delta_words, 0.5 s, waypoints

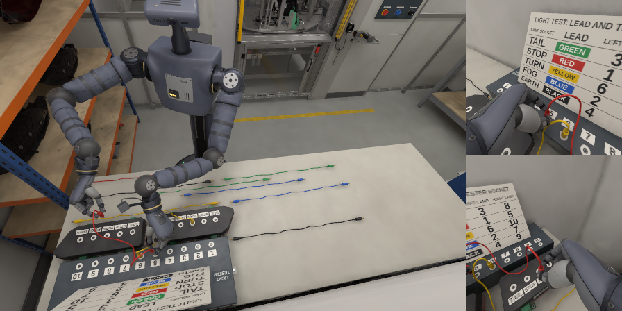R -429 727 284, 47 80 -38, -64 1 -77, 0, tips 14 36 125, 16 59 126, 7 44 64, -10 43 56, -22 42 51. L -226 771 173, -31 79 -52, -87 -1 50, 1, tips 15 -36 125, 16 -59 126, 7 -45 63, -10 -43 56, -22 -42 51. Base. Camera 908, 5 79 61, 100 -6 0

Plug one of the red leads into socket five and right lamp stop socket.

R right 0 close 1t501509498i501490497m500500500r500500500l501499501 L left 1 down 2 away 2 tipaway 0 close 1t502490497i502511496m500500500r499500500l501501501 B500500500
